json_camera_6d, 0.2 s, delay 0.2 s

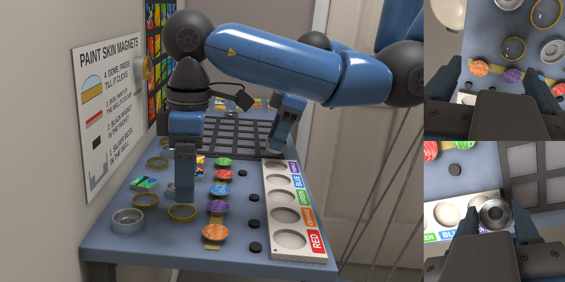R 152 -2 843, -29 88 38, 9 -36 93, 50. L -41 62 576, -4 93 36, -1 -37 93, 94. Base. Camera 362, 4 -93 -36
{"right": {"position": [0.152, -0.002, 0.843], "rotation": [-0.953, -0.302, -0.024, 0.092, -0.365, 0.927], "gripper": 0.050}, "left": {"position": [-0.041, 0.062, 0.576], "rotation": [-0.999, -0.034, -0.025, -0.011, -0.365, 0.931], "gripper": 0.094}, "base": [0.000, 0.000, 0.000]}

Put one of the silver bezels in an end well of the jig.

{"right": {"position": [0.148, 0.025, 0.822], "rotation": [-0.954, -0.300, -0.023, 0.091, -0.359, 0.929], "gripper": 0.043}, "left": {"position": [-0.041, 0.062, 0.576], "rotation": [-0.999, -0.034, -0.025, -0.011, -0.366, 0.931], "gripper": 0.094}, "base": [0.000, 0.000, 0.000]}
